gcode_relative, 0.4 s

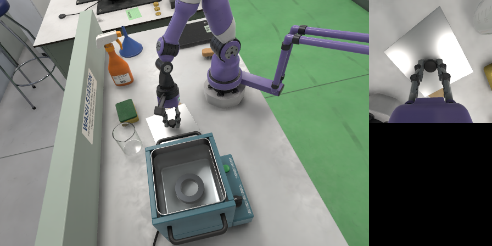R 224 -78 845, 23 11 -97, 43 -90 0, 27. Camera 543 278 1454, -44 -42 -79, -56 82 -12

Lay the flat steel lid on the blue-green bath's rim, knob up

G91 G1 X0.7 Y0.1 Z9.4 A0.0 B0.0 C0.0 S0.3
